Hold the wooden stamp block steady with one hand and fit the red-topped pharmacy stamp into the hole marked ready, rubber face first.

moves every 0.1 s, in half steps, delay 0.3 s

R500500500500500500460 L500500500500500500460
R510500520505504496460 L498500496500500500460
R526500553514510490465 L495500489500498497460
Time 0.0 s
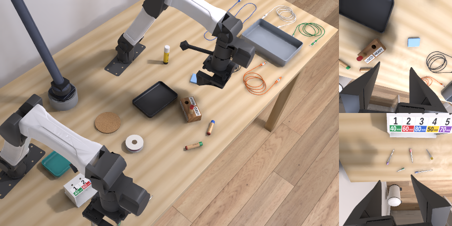C553 R470759360501600500553499585075 L547762487500600499551501586075

R543500587524518483500 L491498479498496496481
R561498618532524476500 L486498465497494493500
R572496630537530470500 L484496454495492489500
R580496636537532465500 L481496444494488488500
R584494637538534464500 L482496440495486487500
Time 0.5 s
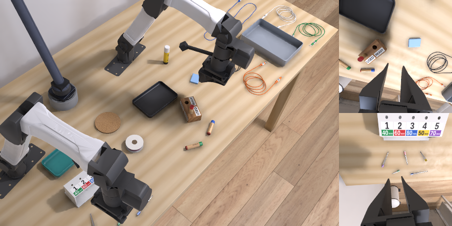C553 R472759367504600505554494584029 L546762486500600499551501586035

R589494637538536461500 L485496438493486485500
R593492635536536460500 L486496441493486485500
R597490636536536457500 L488496445495486487500
R601488634534536456500 L489494450495486487500
R605486635535536454500 L493494455497486488500
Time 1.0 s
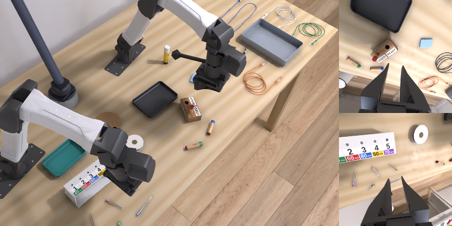C553 R482760392521595524562468571029 L541762475506600496549501587032

R609484632535538451500 L494494461495488489500
R612484632533538450500 L497494466495488489500
R612484632532536449500 L497496470
R613484630529536449500 L500496476497492490500
R614488626526536450500 L501496481
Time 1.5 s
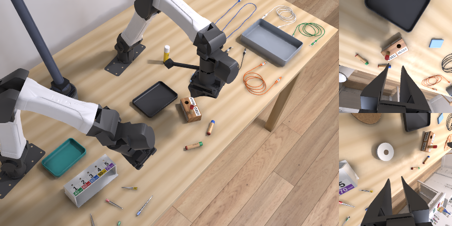C553 R494762418543583535564444553029 L538761467511599494545500589032

R615494622525536451500
R609504612521534456500
R601510599520530462500
R588512583516526467500
R574512568514520473500
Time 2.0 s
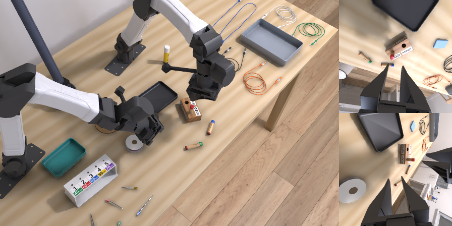C553 R507766444564567539557426536029 L537761463514599493543500590032

R562506554514516478500
R551500542511514481500
R538496530
hold
hold
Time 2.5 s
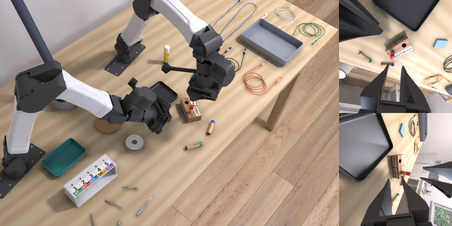C553 R518773461575555536549416524029 L537761463515599493542500591032

hold
hold
R509494501
hold
R518500503 L503504495497496498500
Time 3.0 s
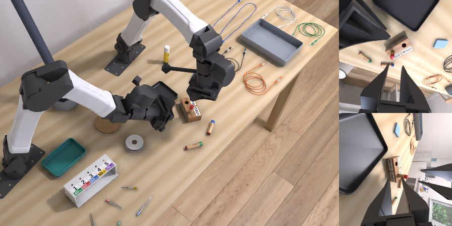C553 R521772463578551535547414521029 L537761463515599493542500591032

R531506505504502498500 L501514491494496498500
R546514508506502499500 L499524487491496499500
R553520511 L502530484490496497500
R554524514507502500500 L505528479488496496500
R549524513 L507524476487496493500
R541526512 L508516479
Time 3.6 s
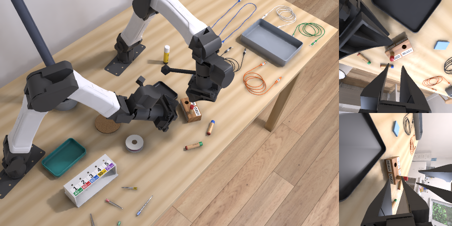C553 R525774463579551535547414521029 L536763464514599493542500591032

R532524511506500499500
R524522507
R515520506 L505498489494498498500
R509518504
R502518501505500496500
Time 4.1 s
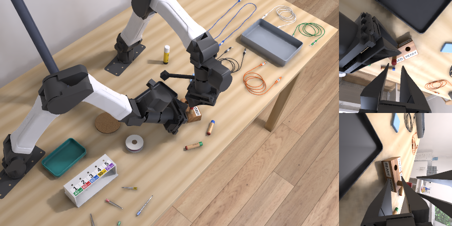C553 R533781465578551535548414519029 L537768462516598490541503591032

R500514500
hold
hold
hold
hold
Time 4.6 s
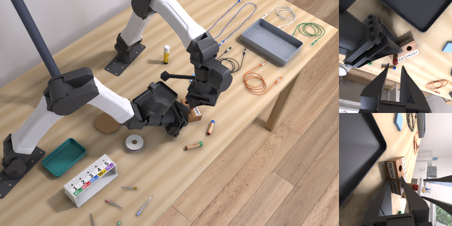C553 R534784465579550536547413518030 L537768461517598489540504591032

R497508500500500503497 L500500493
R494516498500500503496 L502512494497498500500
R488528496 L505524496499496502500
R486536495500500503497 L505536496
R485540494 L505538493
R483542493 L506534492499498502500
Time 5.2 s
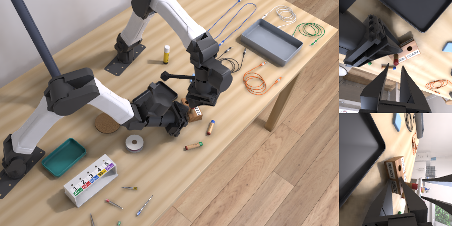C553 R534783466580548536545412517026 L537768461517598489540504591032

L507528490
L507520490496498499500
L503516492494498498500
hold
hold
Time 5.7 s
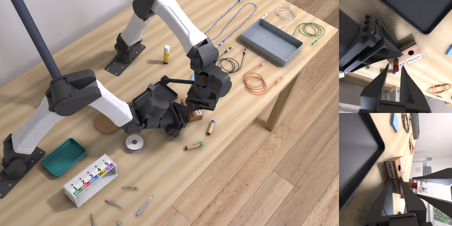C553 R534783466582543538541410515023 L537774461515598490540503592032

hold
hold
hold
hold
L504498498496498499468
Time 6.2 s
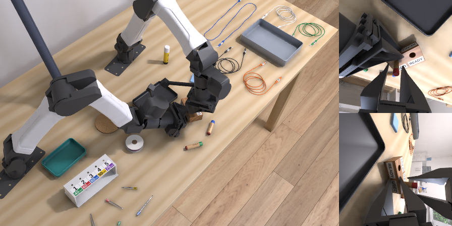C553 R534783466582543538541410515023 L538776461516598489540503592032

L504498501
hold
L502498497498498499500
L502498497498498499500
hold
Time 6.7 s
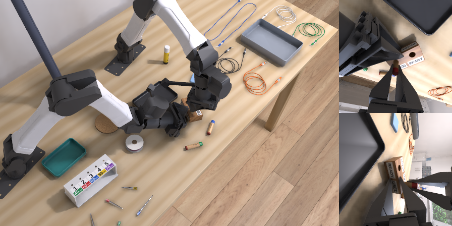C553 R534783466582543538541410514023 L538776462516598489539504592013

hold
L495484504502498501500
L491470509502498504500
L490454510
L490444510
L489448519502500501500
L488458531502502501500
L486472539500502500500
